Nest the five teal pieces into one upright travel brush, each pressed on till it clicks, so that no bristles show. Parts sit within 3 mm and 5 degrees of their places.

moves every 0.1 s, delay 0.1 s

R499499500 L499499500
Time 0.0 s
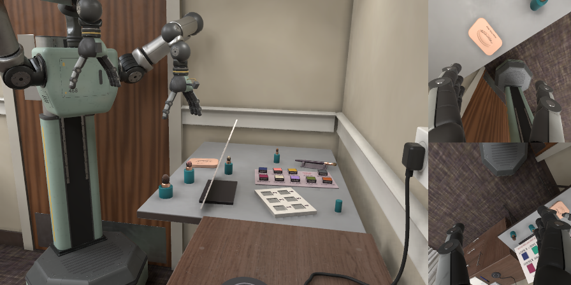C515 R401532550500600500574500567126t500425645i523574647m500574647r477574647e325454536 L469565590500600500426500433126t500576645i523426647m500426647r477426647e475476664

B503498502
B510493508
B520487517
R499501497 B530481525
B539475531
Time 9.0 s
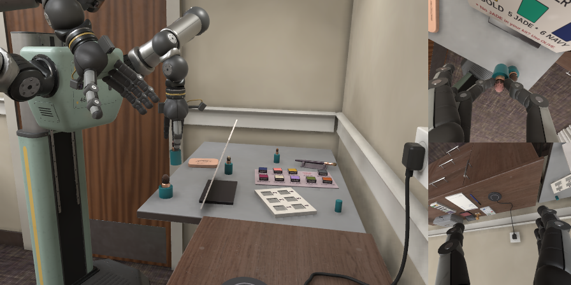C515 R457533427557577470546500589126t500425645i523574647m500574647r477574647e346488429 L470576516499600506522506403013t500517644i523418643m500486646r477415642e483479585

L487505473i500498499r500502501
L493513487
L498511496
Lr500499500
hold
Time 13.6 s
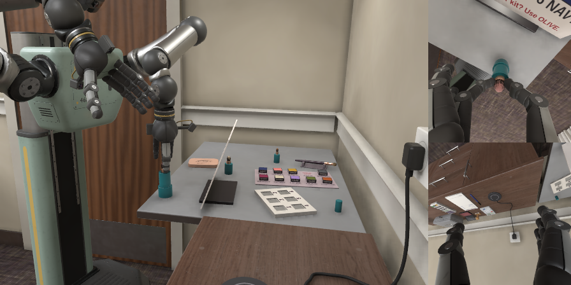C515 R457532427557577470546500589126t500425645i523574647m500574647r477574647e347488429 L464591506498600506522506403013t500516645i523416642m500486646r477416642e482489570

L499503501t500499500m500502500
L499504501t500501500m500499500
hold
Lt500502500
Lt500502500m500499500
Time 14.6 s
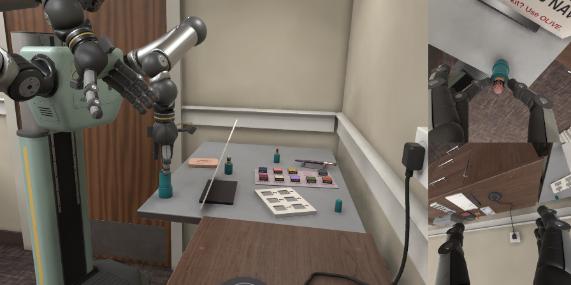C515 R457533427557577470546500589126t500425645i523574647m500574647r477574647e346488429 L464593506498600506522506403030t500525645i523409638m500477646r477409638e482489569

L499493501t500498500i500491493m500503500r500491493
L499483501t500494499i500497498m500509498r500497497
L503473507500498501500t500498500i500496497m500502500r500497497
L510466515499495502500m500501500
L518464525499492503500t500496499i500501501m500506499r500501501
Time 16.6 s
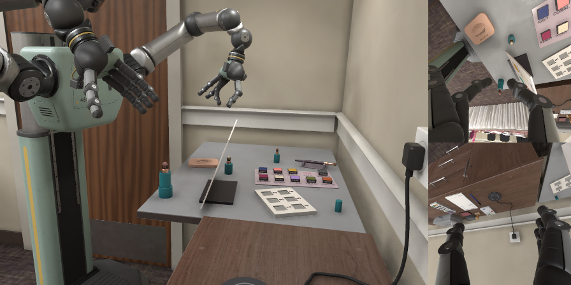C515 R457532427557577470546500589126t500425645i523574647m500574647r477574647e346488429 L513551568476595480578507438027t500523645i523399631m500479646r477398629e481478641

L510549501
L503552493
L499550488
L496549486e517530493
L496542487e515528493
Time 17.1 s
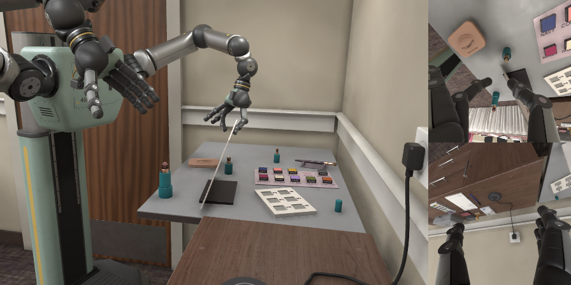C515 R457532427557577470546500589126t500425645i523574647m500574647r477574647e346488429 L517577566475595480579508439027t500523645i523399631m500479646r477398629e488490641

L497533490
L497519493
L498507497
hold
L499499501
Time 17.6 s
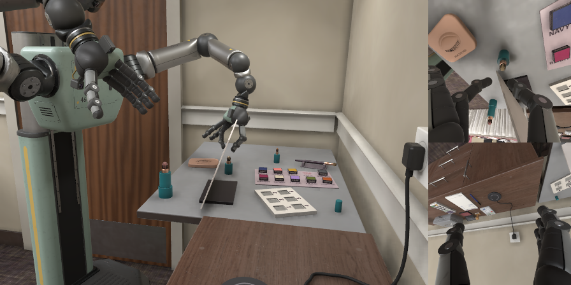C515 R457532427557577470546500589126t500425645i523574647m500574647r477574647e346488429 L516590562476595480579507439027t500523645i523399631m500479646r477398629e493499638

hold
L500503501
L502509502
L502516502e505514498
L502521502e506519498
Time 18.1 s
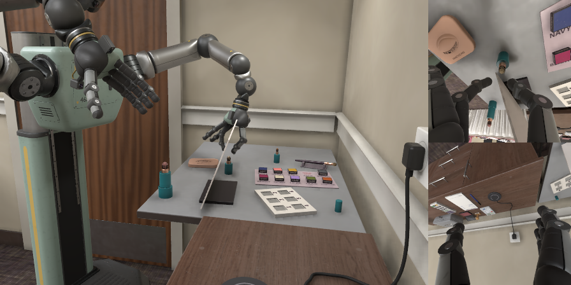C515 R457532427557577470546500589126t500425645i523574647m500574647r477574647e346488429 L516592562476595480579507439027t500523645i523399631m500479646r477398629e493500638

L500522501
L499517501
L499510500t500496500i500498498m500503500
L499505500t500495500m500505500
L499503500t500495500
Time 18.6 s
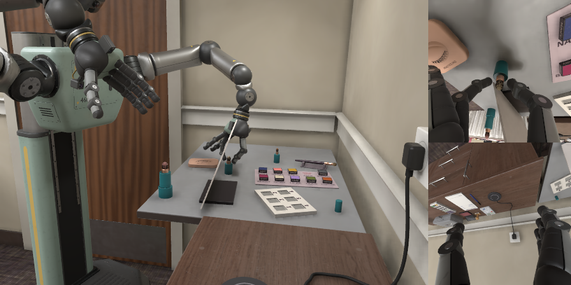C515 R457532427557577470546500589126t500425645i523574647m500574647r477574647e346488429 L517602562475595479579507439025t500522645i523399631m500480646r477398629e495507638

Lt500495500i500498498m500505500
Lt500495500m500505500
Lt500495500m500505500
Lt500495500m500505500
L499499501t500497499i500498498m500505498
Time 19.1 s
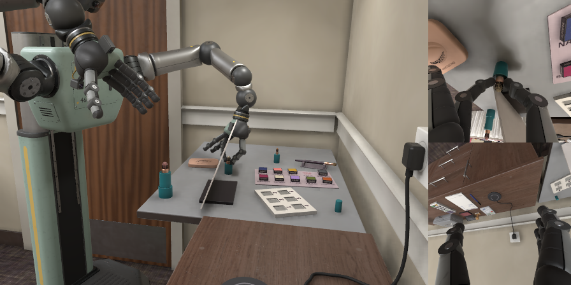C515 R457532427557577470546500589126t500425645i523574647m500574647r477574647e346488429 L517602562476595479579507439014t500516645i523400631m500485647r477398629e495507637

Lt500494497i500501500m500511495r500504504
L499494501t500490495i500504503m500517492r500506505
L499483501i500506505r500506505
L500470502t500489496i500505504r500506505
L501458505i500503502r500506505
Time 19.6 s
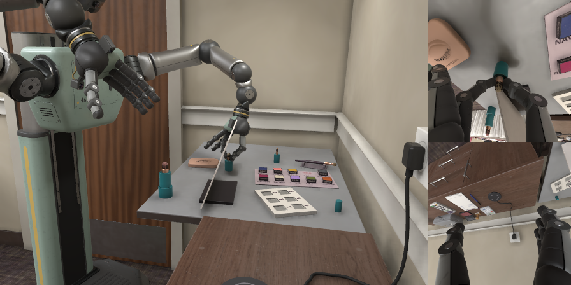C515 R457532427557577470546500589126t500425645i523574647m500574647r477574647e346488429 L517597562476595479579507439010t500515645i523407637m500487646r477403634e495506638

L500450508i500503502r500507505
L499447509e490475504
L498446507i500503502r500504503e489472501
L495446503i500503502r500505503e487468497
L489448496e485464493
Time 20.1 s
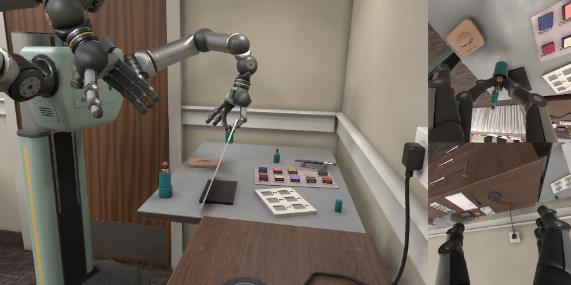C515 R457532427557577470546501589126t500425645i523574647m500574647r477574647e346488429 L517570566476595479579506439010t500514645i523411640m500487646r477410639e489494642

L482453487r500502501e486467490
L475463477r500502501e491477488
L469480468r500502501e498489486
L466495462e504497484
L466506460r500503501e508502481
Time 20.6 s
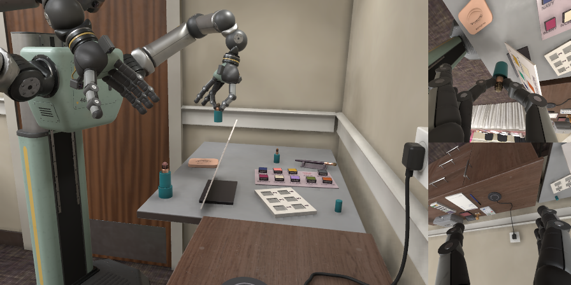C515 R457532427557577470546500589126t500425645i523574647m500574647r477574647e346488429 L504552554476595480579507439010t500514645i523413641m500487646r477415642e484480637

L466511460e510504478
L467513461r500503501
L467513461499500499500r500504502
L467513460
L467513460
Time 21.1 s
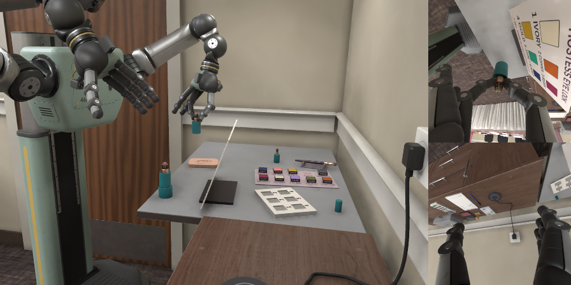C515 R457532427557577470546500589126t500425645i523574647m500574647r477574647e346488429 L486558532476595480579507439010t500514645i523413641m500487646r477420644e488481625

L467514460
L468515462
L469517463
L474517468
L481515478
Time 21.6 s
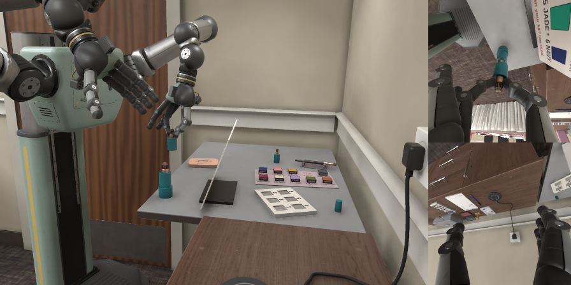C515 R457533427557577470546500589126t500425645i523574647m500574647r477574647e346488429 L468567511476595480579507439010t500514645i523413641m500487646r477421645e491485604

L489511489
L496505497
hold
hold
hold
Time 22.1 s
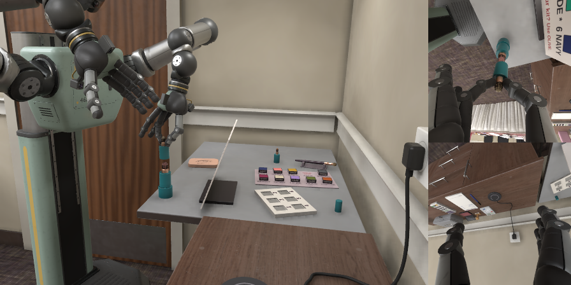C515 R457532427557577470546500589126t500425645i523574647m500574647r477574647e346488429 L464571506476595479579507439010t500514645i523413641m500487646r477421645e491488597

L499504503
L499509504501501500500
L500514503
L500517502500500500500
L499517502
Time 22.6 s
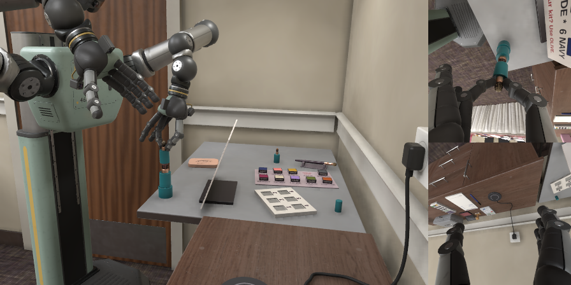C515 R457532427557577470546500589126t500425645i523574647m500574647r477574647e346488429 L464576507476595480578507438010t500514645i523413641m500487646r477421645e492489596

L499513502
L499509502
L500507501
L499508501500500501500
L499510502501500501500
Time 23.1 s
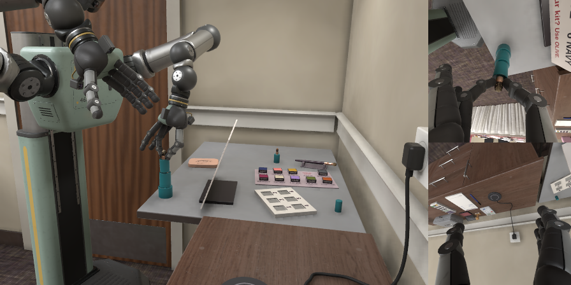C515 R457532427557577470546500589126t500425645i523574647m500574647r477574647e346488429 L464582507475595480578507438010t500514645i523413641m500487646r477421645e494493595

L499512504501501501500
L498515504502501502500
L498516504
L498517504
hold
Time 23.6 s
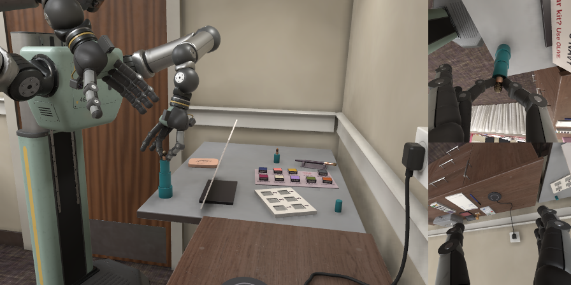C515 R457532427557577470546500589126t500425645i523574647m500574647r477574647e347488429 L465583507474594480578508438010t500513644i523413641m500486645r477421645e494495595

hold
L497510504501500499500
L497503503500499498500e498497498
L497498502
L498494502
L498491501
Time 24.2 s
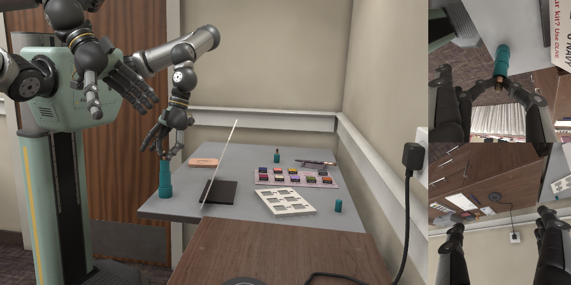C515 R457533427557577470546500589126t500425645i523574647m500574647r477574647e347488429 L464582507476595480579507438010t500514644i523413641m500486645r477421645e494493595

L499490501
hold
L500497501
hold
hold
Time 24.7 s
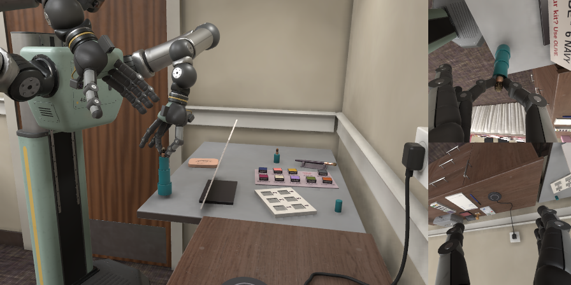C515 R457532427557577470546500589126t500425645i523574647m500574647r477574647e346488429 L464580507476595480578507438010t500514645i523413641m500487646r477421645e493492595

hold
hold
hold
hold
L500503502
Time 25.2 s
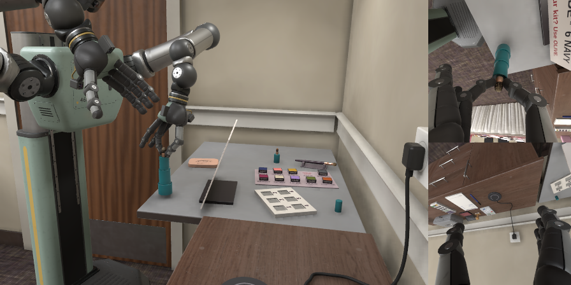C515 R457532427557577470546500589126t500425645i523574647m500574647r477574647e346488429 L464579507476595480578507438010t500514645i523413641m500487646r477421645e493492595

L500506502
L500506502
L499504501t500492497m500512496r500501500
L499503501t500497499m500504499r500501500
L499502501t500501500m500499500r500499500
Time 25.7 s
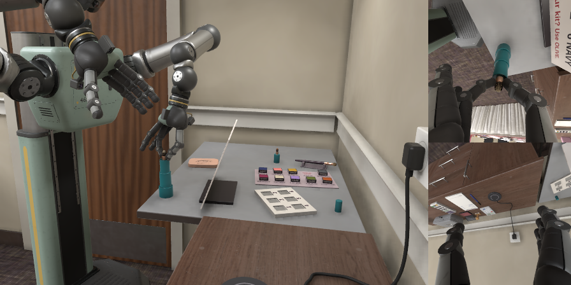C515 R457532427557577470546500589126t500425645i523574647m500574647r477574647e346488429 L464582507476595480578507438010t500514645i523413641m500486646r477422645e494493595

Lr500499500
Lt500501500
Lt500501500m500499500
Lt500504500m500497500
Lt500509500i500495497m500492500r500492496
Lt500510500i500492494m500491501r500487492
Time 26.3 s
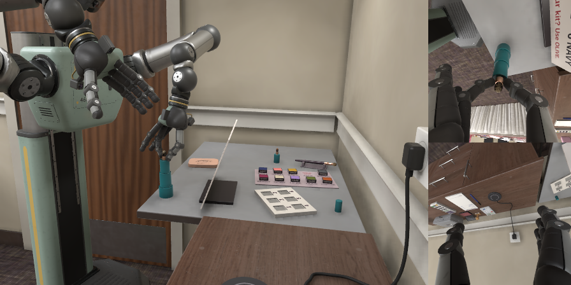C515 R457533427557577470546500589126t500425645i523574647m500574647r477574647e346488429 L464582507476595480579507438015t500517645i523413641m500484645r477421645e494493595

Li500492494m500491501r500483489
Lt500503500i500492494m500492502r500484489
Lt500499500i500491493m500497501r500488492
Li500493494m500502500r500493494
Lm500504500r500497497
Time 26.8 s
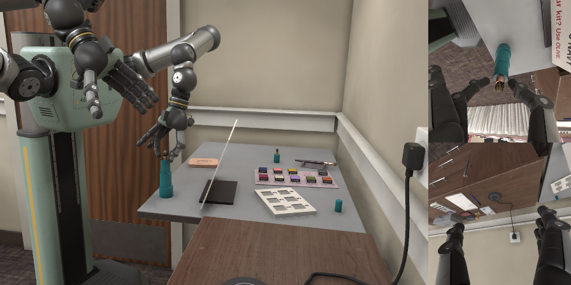C515 R457533427557577470546500589126t500425645i523574647m500574647r477574647e346488429 L464583507476595480578507438032t500524645i523401632m500474647r477400631e494494595

Lt500500501i500498498m500501500r500498498
L500492502t500497500m500503500
L500482502t500499500
L506477509501500500500t500495499i500499499m500508498r500498498
L516479521502500499500t500499500i500497497m500502500r500497497
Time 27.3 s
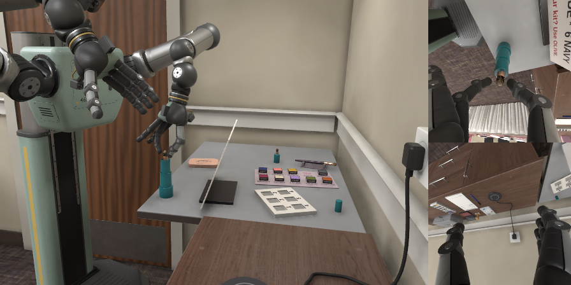C515 R457533427557577470546500589126t500425645i523574647m500574647r477574647e346488429 L464578507476595480578507438026t500522645i523400632m500479647r477401632e493492596

L522486533502500499500t500497499m500503499
L524495543502500498500t500501500m500499501e499493534
L522502548502500498500t500500501i500497498e499496538
L518503550503500498500t500501501e498498539
L515504551i500496497
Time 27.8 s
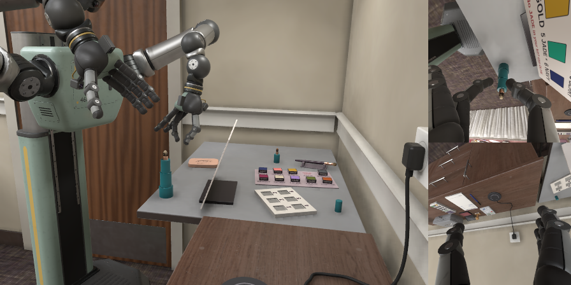C515 R457532427557577470546500589126t500425645i523574647m500574647r477574647e346488429 L477574527479596483579507439022t500521645i523400631m500481647r477401633e493488612

L514504551503501499500i500498498
L514505552503501498500
L515505551503500498500
L517505549503500498500i500498498e490504535
L521505548503500498500i500497497e489504531
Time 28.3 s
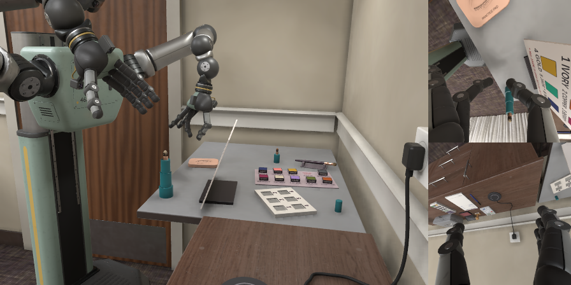C515 R457532427557577470546500589126t500425645i523574647m500574647r477574647e346488429 L486577555482598488579507439023t500521645i523400631m500481647r477401633e490490635

L525504544503500498500e491505525
L531505541504500498500
L537505535504500498500
L542506530503500498500
L546505523503500498500
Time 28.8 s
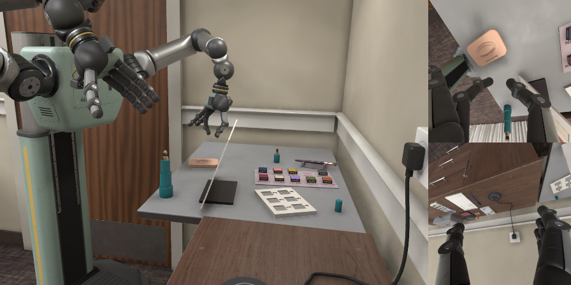C515 R457532427557577470546500589126t500425645i523574647m500574647r477574647e346488429 L504580577485599493579508439023t500521645i523400631m500481647r477401633e486494649

L548505518503500498500e507496483
L550504513503500497500
L550504510503500497500
L550504509503500498500
L552504509503500497500
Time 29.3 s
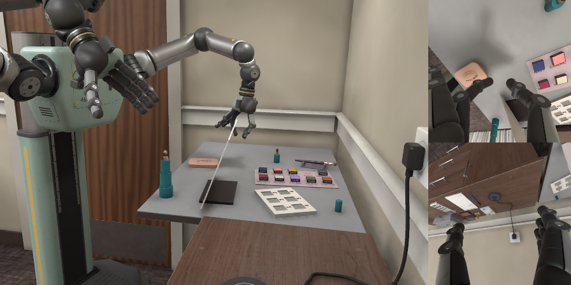C515 R457532427557577470546500589126t500425645i523574647m500574647r477574647e346488429 L531583585488599498579509439023t500521645i523400631m500481647r477401633e489493642

L551505510503500497500
L550506513503500497500
L548508516502500497500
L544509520502499497500
L534510519502499498500
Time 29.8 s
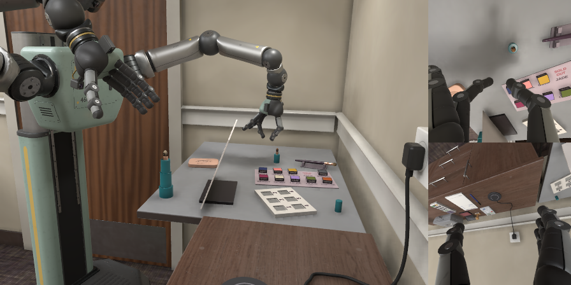C515 R457532427557577470546500589126t500425645i523574647m500574647r477574647e346488429 L558587592491600503579509440023t500521645i523400631m500481647r477401633e496497622

L522511514502500498500
L511508508
L503503504
hold
hold
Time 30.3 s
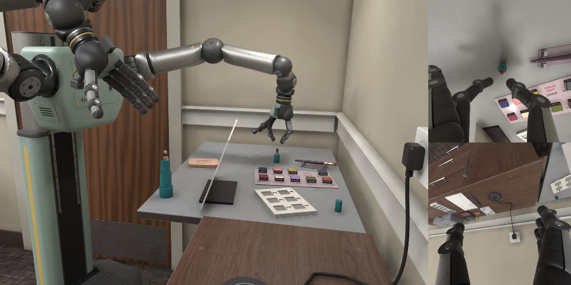C515 R457532427557577470546500589126t500425645i523574647m500574647r477574647e346488429 L567591597493600505579509440023t500521645i523400631m500481647r477401633e499505611

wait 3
L498500500
hold
hold
L499506502
L500513503
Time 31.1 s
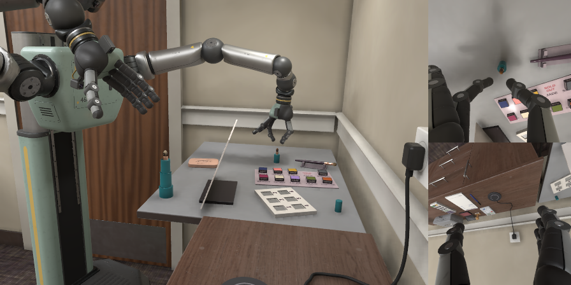C515 R457532427557577470546500589126t500425645i523574647m500574647r477574647e346488429 L567591597494600505579508440023t500521645i523400631m500481647r477401633e499505611

L500519502
L500521501
L499519502
L498513501t500497500i500498498m500502500
L498508500t500494500m500505500
